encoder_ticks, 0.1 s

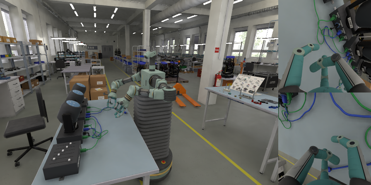R joints 67 28 -75 118 80 -87 -124, 483 17 937, 33 45 -83, -47 -68 -56, 41, tips 0 29 102, 25 14 146, -24 14 146. L joints 97 83 -99 133 76 -75 -100, 473 383 1018, 65 0 -76, 76 0 65, 36, tips 0 -28 102, 22 -12 147, -21 -13 147. Torso joints 386. Base. Camera 584 1410 1505, -27 -92 -29, -96 28 1
2806,2367,1192,3392,2961,1062,641,41,0,29,102,25,14,146,-24,14,146,3146,2989,918,3561,2909,1198,911,36,0,-28,102,22,-12,147,-21,-13,147,386,0,0,2048

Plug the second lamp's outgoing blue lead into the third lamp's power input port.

2805,2397,1186,3444,3067,1090,442,41,0,28,101,25,14,146,-24,14,146,3146,2989,918,3561,2909,1198,910,36,0,-29,102,21,-13,147,-22,-13,147,387,0,0,2048
